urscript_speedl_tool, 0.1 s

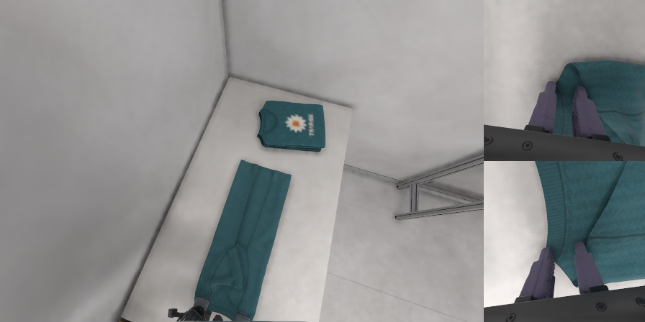R -9 989 -307, 0 100 0, 31 0 95, 29. L -160 990 -255, 0 100 0, 31 -1 95, 24. Base. Head 0 69. Camera 1004, 0 93 36, 100 0 0

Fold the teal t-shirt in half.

speedl(in_tool([0.000, 0.000, 0.000, 0.00, 0.00, 0.00]), a=5) # right
rq_move(202) # right
speedl(in_tool([0.005, 0.001, 0.000, 0.00, 0.00, 0.00]), a=5) # left
rq_move(209) # left
set_base([0.000, 0.000, 0.00])
set_head([0.00, 0.00])
